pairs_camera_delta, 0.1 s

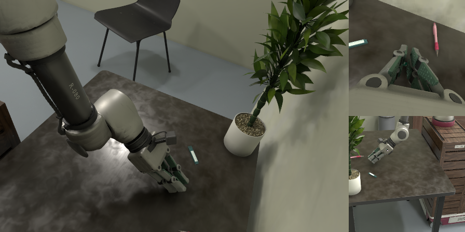R 4 172 637, 56 73 38, -34 62 -70, 11. Camera 1353, 18 -69 -70

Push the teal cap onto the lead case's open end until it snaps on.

position x=+3 y=-7 z=-6 rotation rx=+0.1 ry=+0.4 rz=+1.0 grip=-1
